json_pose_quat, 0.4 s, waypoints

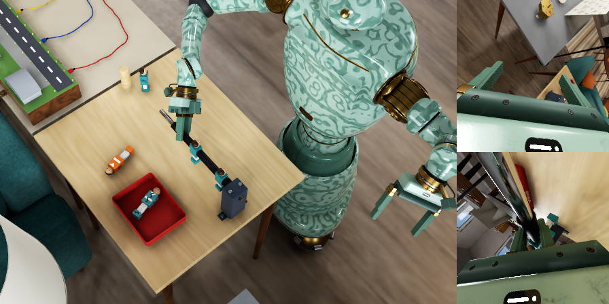R 528 -165 126, 58 57 -58, -71 0 -71, 23. L 370 467 397, 63 8 -77, 56 -74 38, 110. Base. Camera 1071 581 1688, -35 -35 -87, -76 64 5
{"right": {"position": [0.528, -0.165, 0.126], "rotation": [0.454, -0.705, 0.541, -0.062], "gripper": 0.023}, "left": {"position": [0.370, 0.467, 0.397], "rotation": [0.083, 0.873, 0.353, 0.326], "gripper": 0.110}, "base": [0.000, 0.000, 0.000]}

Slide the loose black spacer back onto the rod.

{"right": {"position": [0.529, -0.161, 0.126], "rotation": [0.455, -0.705, 0.541, -0.062], "gripper": 0.046}, "left": {"position": [0.370, 0.467, 0.396]}}
